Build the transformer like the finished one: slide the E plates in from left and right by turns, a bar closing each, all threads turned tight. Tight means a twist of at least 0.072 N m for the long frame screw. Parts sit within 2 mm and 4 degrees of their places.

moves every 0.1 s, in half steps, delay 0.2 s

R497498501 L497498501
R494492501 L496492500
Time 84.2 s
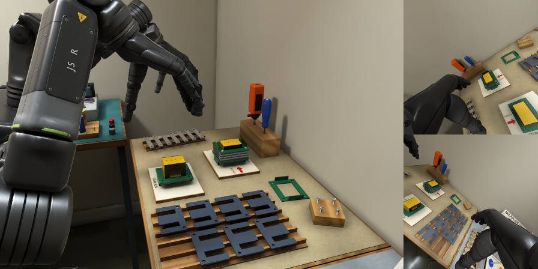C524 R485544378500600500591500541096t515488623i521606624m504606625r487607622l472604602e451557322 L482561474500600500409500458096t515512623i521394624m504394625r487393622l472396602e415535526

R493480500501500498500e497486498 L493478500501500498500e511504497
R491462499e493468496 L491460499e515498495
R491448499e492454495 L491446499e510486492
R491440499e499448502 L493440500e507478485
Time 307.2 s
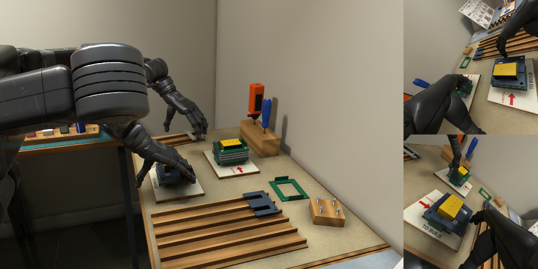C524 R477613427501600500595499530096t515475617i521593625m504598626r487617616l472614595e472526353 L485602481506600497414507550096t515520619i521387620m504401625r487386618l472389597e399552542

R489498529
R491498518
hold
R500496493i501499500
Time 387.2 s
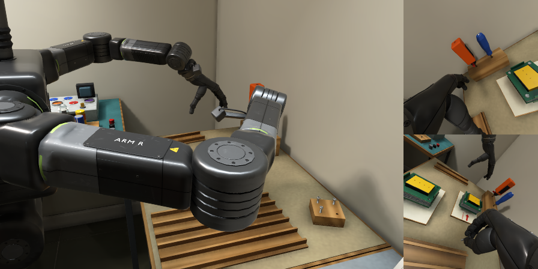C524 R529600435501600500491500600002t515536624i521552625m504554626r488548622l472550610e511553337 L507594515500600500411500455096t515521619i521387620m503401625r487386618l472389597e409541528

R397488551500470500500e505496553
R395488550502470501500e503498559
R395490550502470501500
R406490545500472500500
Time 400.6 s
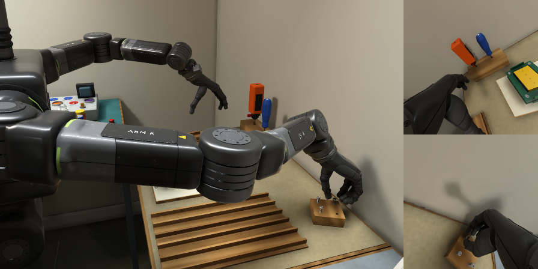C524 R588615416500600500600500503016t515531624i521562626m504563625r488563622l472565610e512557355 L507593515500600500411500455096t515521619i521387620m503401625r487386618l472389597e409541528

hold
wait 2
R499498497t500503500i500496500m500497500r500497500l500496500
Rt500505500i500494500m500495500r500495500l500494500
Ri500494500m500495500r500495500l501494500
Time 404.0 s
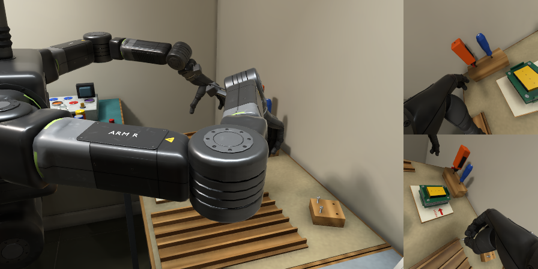C524 R536591431500600500561500579002t515537624i521553626m504555625r488549622l472551609e510547333 L507593515500600499411500455096t515521619i521387620m503401625r487386618l472389597e409541528

R412498523499458502500
R412498523502458501500
R414498524500458500500e504498519
R415498522500458500500e505496522
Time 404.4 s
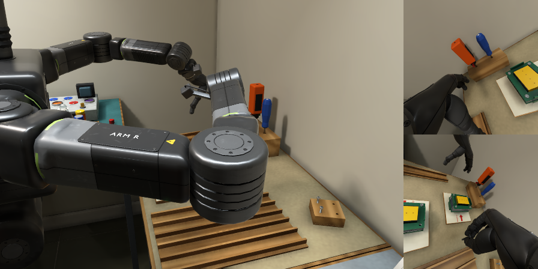C524 R519591436500600499536501593002t515537624i521553626m504555625r488549622l472551609e511548335 L507593515500600499411500455096t515521619i521387620m503401625r487386618l472389597e409541528

R412498523500456500500
R412498523502458501500
R412498523499458502500
R415498522499458502500
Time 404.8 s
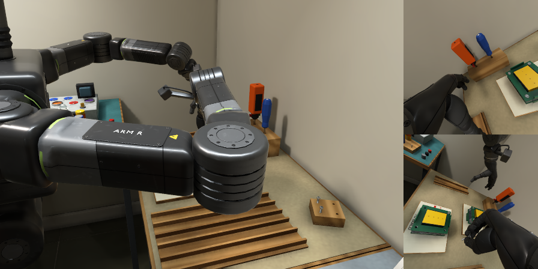C524 R503591441501600500508500600002t515537624i521553626m504555625r488549622l472551609e512548339 L507593515500600500411500455096t515521619i521387620m503401625r487386618l472389597e409541528

R415498522500458500500
R412498523502458501500
R413498521502458501500
R419500520500460500500
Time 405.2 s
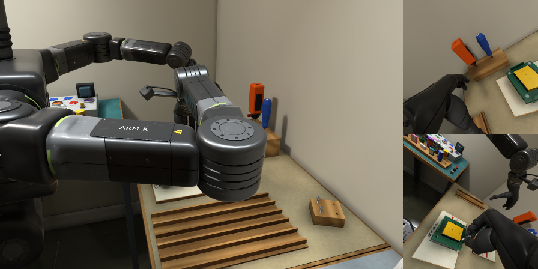C524 R486591446500600499479501598002t515537624i521553626m504555625r488549622l472551609e512550347 L507593515500600500411500455096t515521619i521387620m503401625r487386618l472389597e409541528

R436508516500468500500e497504546
R456524510500480500500
R476528504501490503500
R489520498
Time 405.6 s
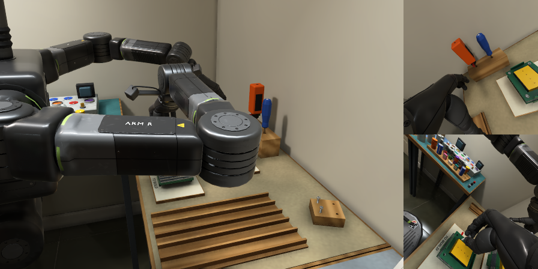C524 R470592450501600500454501589002t515537624i521553626m504555625r488549622l472551609e512551358 L507593515500600499411500455096t515521619i521387620m503401625r487386618l472389597e409541528

R497506498500498500500
hold
hold
hold
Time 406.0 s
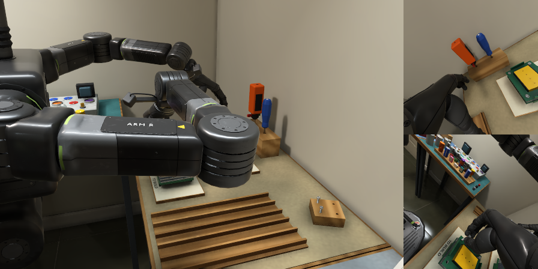C524 R467596451500600500450500586002t515537624i521553626m504555625r488549622l472551609e512553360 L507593515500600499411500455096t515521619i521387620m503401625r487386618l472389597e409541528

hold
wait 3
R501506506504500500500
R505514510507500500500
R505520510507500500500
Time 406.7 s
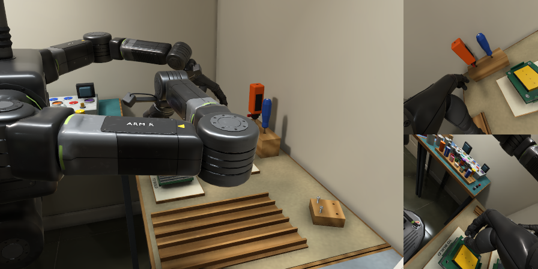C524 R467596451500600500449500586002t515537624i521553626m504555625r488549622l472551609e512553360 L507593515500600499411500455096t515521619i521387620m503401625r487386618l472389597e409541528

R502518504
R500514500
R499506497
hold
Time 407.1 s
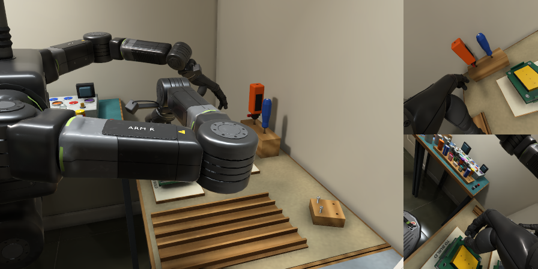C524 R468600453500600503449497586002t515537624i521553626m504555625r488549622l472551609e512556360 L507593515500600499411500455096t515521619i521387620m503401625r487386618l472389597e409541528

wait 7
R499500497
hold
hold
R499504497
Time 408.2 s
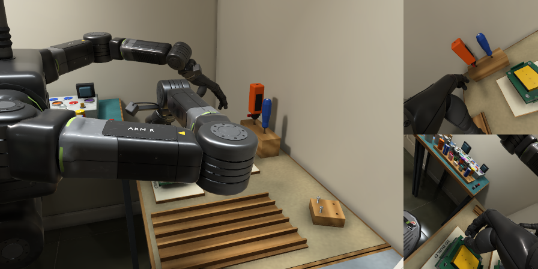C524 R468601453500600503449497586002t515537624i521553626m504555625r488549622l472551609e511557360 L507593515500600499411500455096t515521619i521387620m503401625r487386618l472389597e409541528

R499512497
R499516497
R498514499
hold
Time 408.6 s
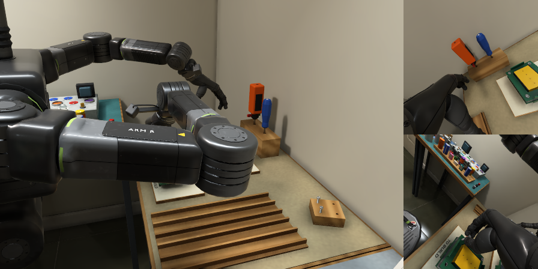C524 R468603453500600503449497586002t515537624i521553626m504555625r488549622l472551609e511558360 L507593515500600499411500455096t515521619i521387620m503401625r487386618l472389597e409541528

R497502498
hold
hold
hold
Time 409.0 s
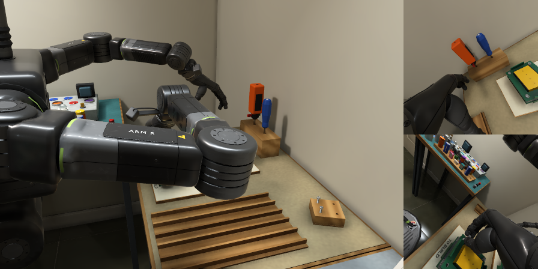C524 R468604453500600503449497586002t515537624i521553626m504555625r488549622l472551609e511559360 L507593515500600499411500455096t515521619i521387620m503401625r487386618l472389597e409541528

R499504497
R499510497
R502514497
R501512498502500501500
R499506497
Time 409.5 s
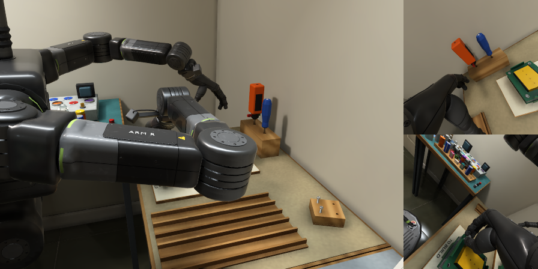C524 R468606453500600503449497586002t515537624i521553626m504555625r488549622l472551609e511559360 L507593515500600499411500455096t515521619i521387620m503401625r487386618l472389597e409541528

hold
hold
hold
hold
R499506497
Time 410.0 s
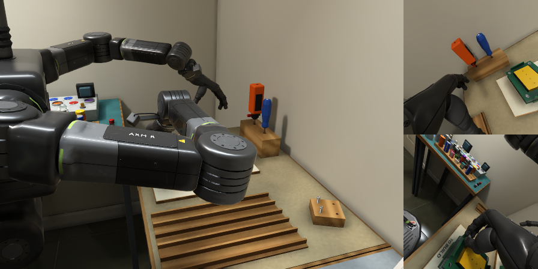C524 R468607453500600504449496586002t515537624i521553626m504555625r488549622l472551609e511561359 L507593515500600499411500455096t515521619i521387620m503401625r487386618l472389597e409541528

R499512497
R499512497
hold
hold
hold
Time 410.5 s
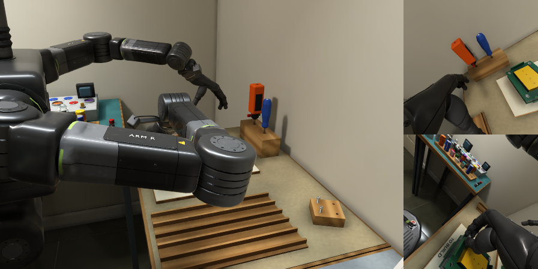C524 R468609453500600504449496586002t515537624i521553626m504555625r488549622l472551609e511562359 L507593515500600499411500455096t515521619i521387620m503401625r487386618l472389597e409541528

hold
hold
Rt499500500
Rt500499500i500501500m500501500r500501500l500501500
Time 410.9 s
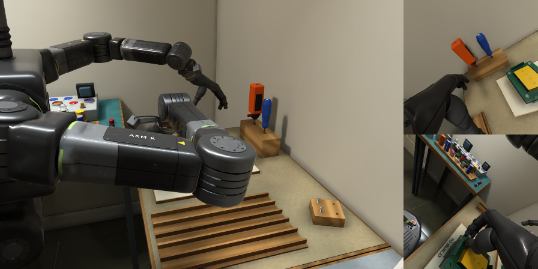C524 R468609453500600504449497586002t515537624i521553626m504555625r488549622l472551609e511562359 L507593515500600499411500455096t515521619i521387620m503401625r487386618l472389597e409541528

Rt500498500i500502500m500502500r500502500l500502500
Rt500497500i500503500m500503500r500503500l500503500
Rt500496500i500504500m500503500r500504500l500504500
Rt500490500i500510500m500507500r500511500l500508500
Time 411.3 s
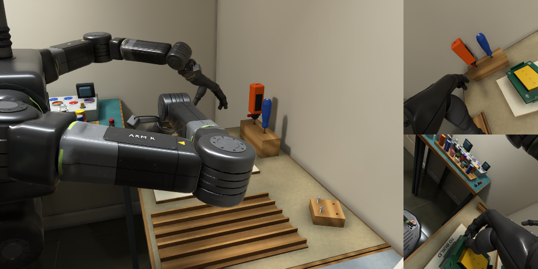C524 R468609453500600504449497586003t515537624i521554626m504557625r488549622l472552609e511562359 L507593515500600499411500455096t515521619i521387620m503401625r487386618l472389597e409541528

Rt500489501r500509500l500511500
Rt500489501r500508500
Rt500491501i500502500r500506500l500507500
hold
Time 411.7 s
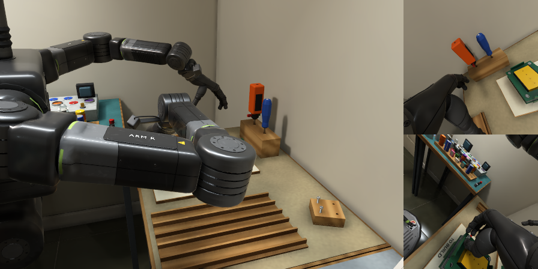C524 R468609453500600504449497586017t515531624i521562625m504563625r488559622l472560609e511562359 L507593515500600499411500455096t515521619i521387620m503401625r487386618l472389597e409541528

Rt499494501
hold
Rt499496501
Rt499497501
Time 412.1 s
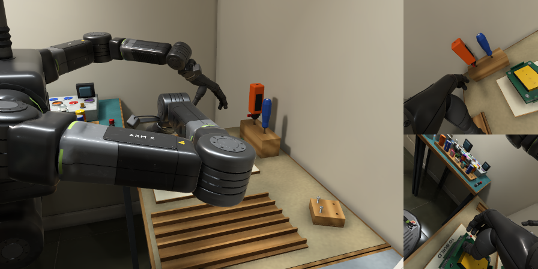C524 R468609453500600504449497586024t516525624i521564625m504564625r488565622l472567609e511562359 L507593515500600499411500455096t515521619i521387620m503401625r487386618l472389597e409541528

hold
Rt498498501 Lt500499501i500501501
Lt500496502i500503502m501498500r500501501
Rt498499500 Lt500493503i500505503m501495500r500503502l500502502
Lt500493503i500506503m500493500r500506503l500504503
Lt500495503r500506503l500506505
Rt498499500
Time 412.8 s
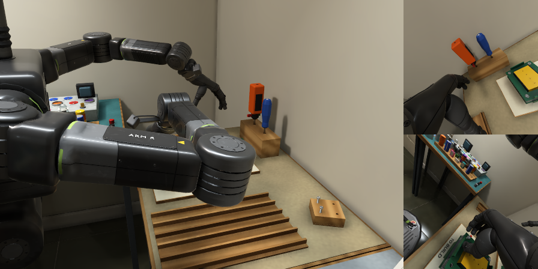C524 R468609453500600504449497586023t515526625i521564625m504564625r488565622l472567609e511562359 L507593515500600499411500455096t515516621i521391622m504398625r487388619l472389598e409541528

Lm500499500l500503502
Rt498500500
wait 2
R501496498
R501488498t498501500
R501478498
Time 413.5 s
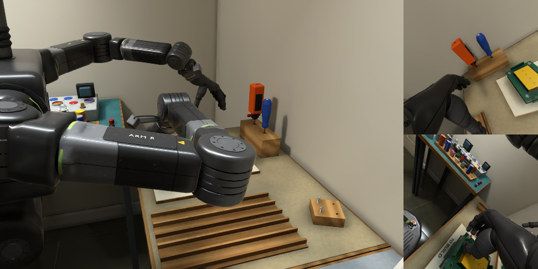C524 R468609453500600504449497586023t515527624i521564625m504564625r488565622l472567609e511562359 L507593515500600499411500455096t515513623i521394624m504394625r488393622l472396602e409541528

R501466498
R499458497t498500500
R498454499e505470503
R497460498t501502500
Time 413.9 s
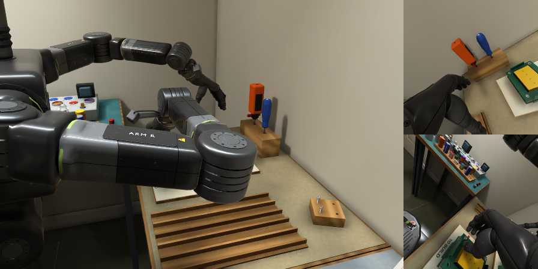C524 R468604453500600504449496586022t514528624i521564625m504564625r488565622l472567609e511560359 L507593515500600499411500455096t515513623i521394624m504394625r488393622l472396602e409541528

hold
hold
hold
hold
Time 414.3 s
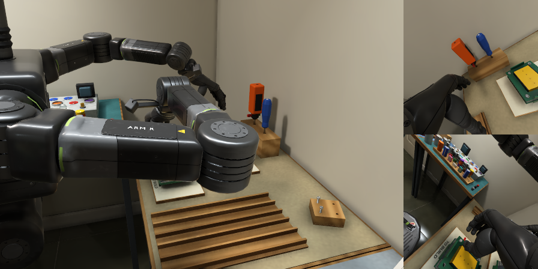C524 R468599453500600504449496586020t514530624i521564625m504564625r488565622l472567609e512556359 L507593515500600499411500455096t515513623i521394624m504394625r488393622l472396602e409541528

hold
R501500498
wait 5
B500500495
B500500484
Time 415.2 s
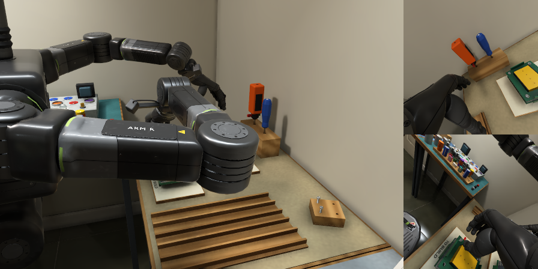C524 R468599453500600504449496586020t514530624i521564625m504564625r488565622l472567609e512556359 L507593515500600499411500455096t515513623i521394624m504394625r488393622l472396602e409541528

B500500469
R500498496 B500500454
B500500442
B499500433
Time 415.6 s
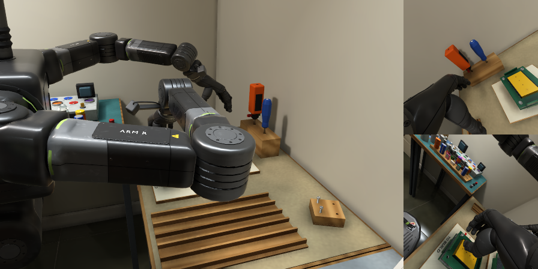C524 R471599449500600504455497589020t514530624i521564625m504564625r488565622l472567609e510556354 L513593508500600499408500460096t515513623i521394624m504394625r488393622l472396602e414541527

B499500428
B500499425
B500499426
B500500429
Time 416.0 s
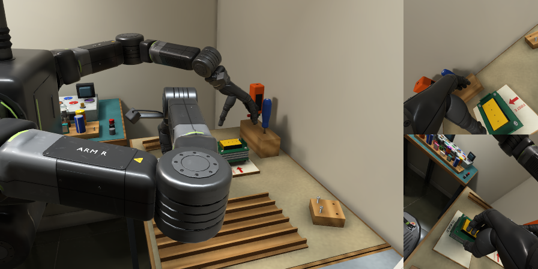C524 R480599433501600504473496596020t514530624i521564625m504564625r488565622l472567609e499556334 L533593483500600499402500479096t515513623i521394624m504394625r488393622l472396602e438541522

B499500436
B500500447
B500500459
B500500473
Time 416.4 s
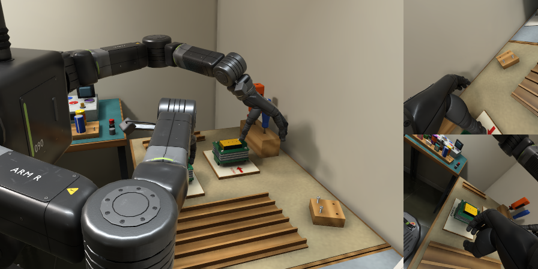C524 R485599415501600504493496600020t514530624i521564625m504564625r488565622l472567609e484556314 L547594454499600500400499499096t515513623i521394624m504394625r488393622l472396602e463541510

R500498500498500499500 B499500487
hold
hold
hold
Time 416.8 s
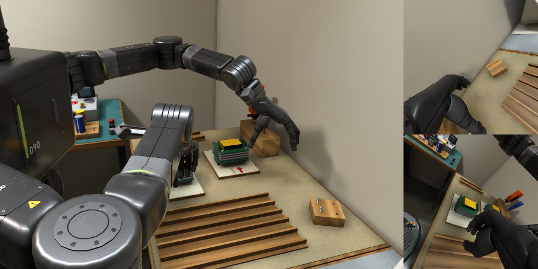C524 R486599409502600503500497600020t514530624i521564625m504564625r488565622l472567609e476556307 L551593444499600500400499506096t515513623i521394624m504394625r488393622l472396602e473541504

hold
hold
R497498498
hold
hold
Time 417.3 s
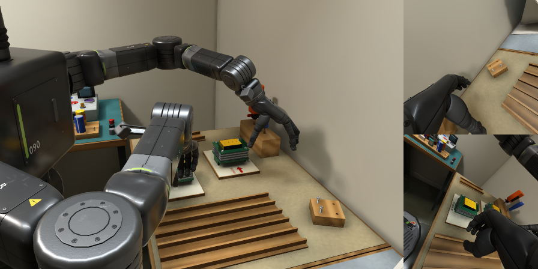C524 R486599410502600503500497600020t514530624i521564625m504564625r488565622l472567609e476556307 L550593444500600500400500506096t515513623i521394624m504394625r488393622l472396602e472541504

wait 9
L511506486500506500500t500489502i500511502m500505500r500505500l500504502
L527514472500512500500t500484502i500516502m500511500r500511500l500508504
L546526453500522500500t500485501i500515501m500512500r500511500l500510505
L558532442501526498500t500489500i500511500m500512500r500511500l500510504
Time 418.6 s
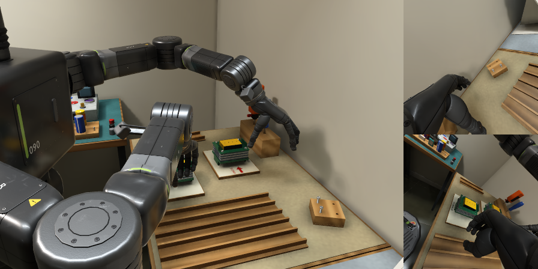C524 R486599410502600503500497600020t514530624i521564625m504564625r488565622l472567609e476556307 L551594444500600500400500507096t515510623i521397624m504395625r488395622l472397603e473541504

L564538436501530498500t500490500i500511500m500512500r500511500l500512502
L565538434499530497500t500488500i500511500m500512500r500511500l500511501
L565538434499530497500t500489500i500511500m500512500r500511500l500511500
L564538436499528497500t500491500i500512500m500512500r500512500l500510500
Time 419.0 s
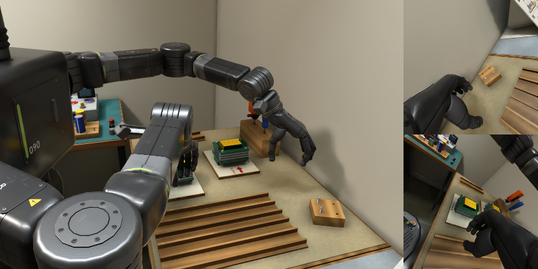C524 R486599410502600503500497600020t514530624i521564625m504564625r488565622l472567609e476556307 L562600433499600500403499523065t515493625i521415626m504411625r488410622l472412610e480546493

L553532446501524498500t500491500i500513500m500512500r500512500l500511500
L539522461501518498500t500491500i500511500m500512500r500512500l500511500
L522510476499512497500t500489500m500511500r500512500l500504500
L509504489t500495499i500504499m500502499l500504500
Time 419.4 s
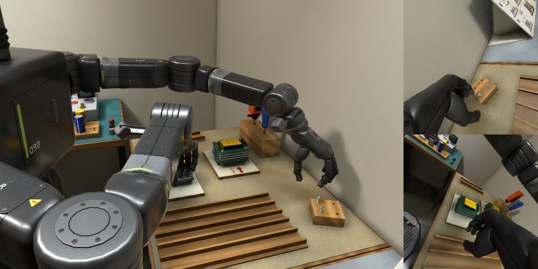C524 R486599410502600503500497600020t514530624i521564625m504564625r488565622l472567609e476555307 L574608421499600500409499541037t515480625i521430626m504426625r488424622l472427610e487552475

Lt501483495i499510497m500505498
L498498499500500500500t500499500i500501500m500501500
Lt501490498i500504499m500504500
Lt501484494i500507497m500506498
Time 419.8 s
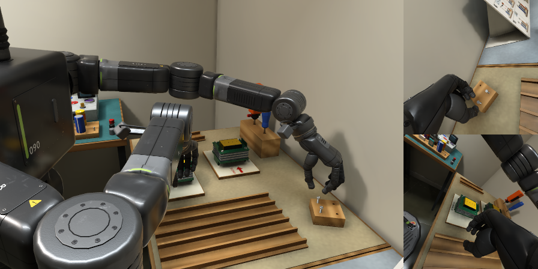C524 R486599410502600503500497600020t514530624i521564625m504564625r488565622l472567609e476555307 L577610418500600500411500546017t516469624i521440625m504435625r488436622l472433610e489555469

Lt499504501i500496501m500500501
L497496501t499510503m500498501
Li500493502
hold
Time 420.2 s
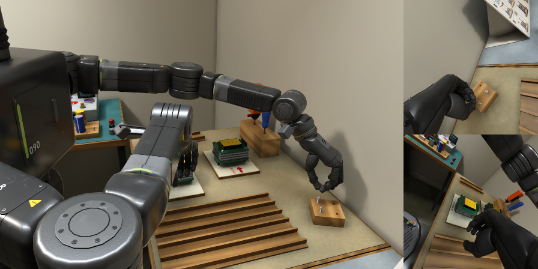C524 R486599410502600503500497600020t514530624i521564625m504564625r488565622l472567609e476555307 L578610418500600500411500546000t516457621i521444623m504440624r488436622l472434610e489555469

hold
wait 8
L497510493
L497522489
L496530488
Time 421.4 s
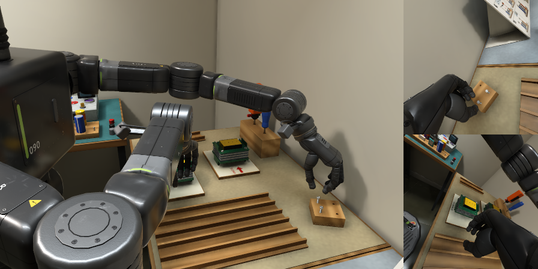C524 R486599410502600503500497600020t514530624i521564625m504564625r488565622l472567609e476555307 L577610418500600500411500546017t515469624i521437625m504437625r488436622l472434610e489554469

L497526493
L497518498e500506493
L498510499e501500494
Le500498496
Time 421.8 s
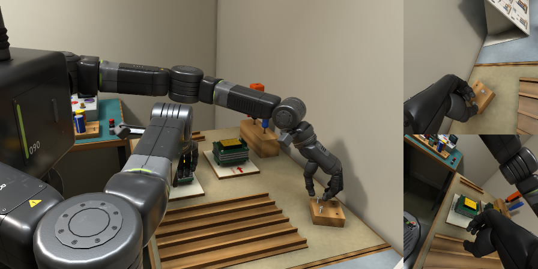C524 R486599409502600503500497600020t514530624i521564625m504564625r488565622l472567609e476555307 L577615417500600500411500546017t515469624i521437625m504437625r488436622l472434610e489557467

hold
L497496501
L497498501
hold
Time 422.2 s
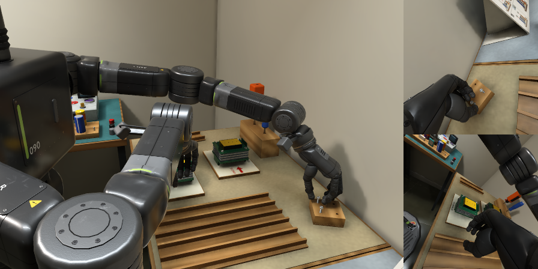C524 R486599410502600503500497600020t514530624i521564625m504564625r488565622l472567609e477556307 L577617416500600500411500546017t515469624i521437625m504437625r488436622l472434610e489557467

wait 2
Lt500494500i500505500m500505500r500506500l500506500
hold
Li500505500m500505500r500506500l501506500
Lt500495500i500505500m500505500r500506500l501506500
Lt500495500i500505500m500505500r500506500l500506500
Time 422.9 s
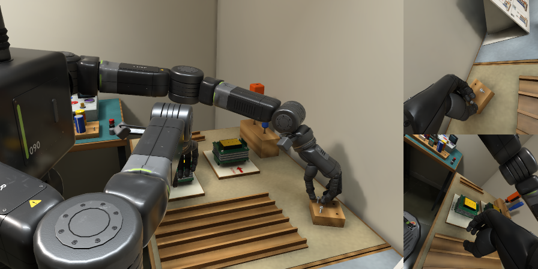C524 R486599410502600503500497600020t514530624i521564625m504564625r488565622l472567609e477556307 L577617417500600500411500546010t515465625i521441625m504440625r488441622l472439610e489557467

Lt500495500i500505500m500505500r500505499l500506500
Lt500498499i500502499m500501499r500504499l500504500
Li500500499
Li500499500
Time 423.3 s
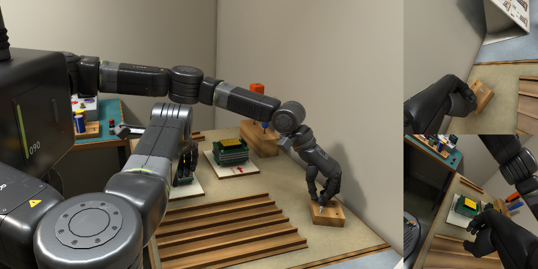C524 R486599410502600503500497600020t514530624i521564625m504564625r488565622l472567609e477556307 L577617417500600500411500546001t515461625i521446626m504445626r488448622l472446610e489557467

hold
hold
R497468501 L497488501
R498438499 L497480501
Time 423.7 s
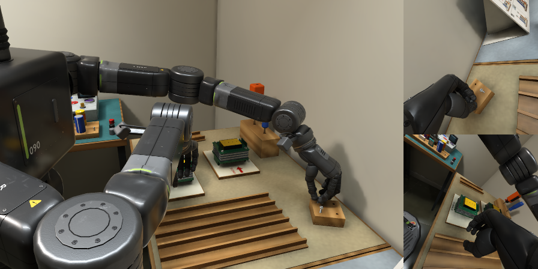C524 R486599410502600503500497600020t514530624i521564625m504564625r488565622l472567609e477556307 L577617417500600500411500546002t516461624i521445626m504444625r488450621l472448610e489557467

R497410501 L497472501t499499500
R497408501 L496472500
R497436501 L496468500
R498472499 L496466500
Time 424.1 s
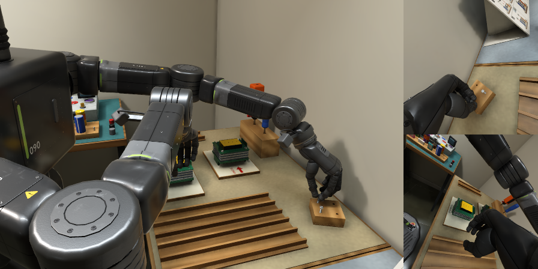C524 R486589409502600503500497600020t514530624i521564625m504564625r488565622l472567609e477551308 L577614417500600500411500546002t516461624i521445626m504444625r488450621l472448610e489556467

L488462504500504500500
L474462507500508500500
L442468518500518500500
L410478526500528500500e468488600
